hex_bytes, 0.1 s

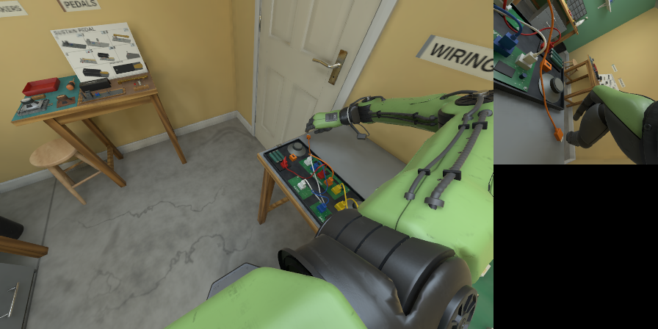R 291 481 570, -9 86 49, -99 -13 4, 14, tips 15 27 125, 15 67 126, 6 43 74, -10 40 66. Base. Head -29 52. Camera 538, 0 78 62, 100 0 0

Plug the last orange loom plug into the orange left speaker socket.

8128038298247DE808DC7800800800800800800800800800800800800800800800800800
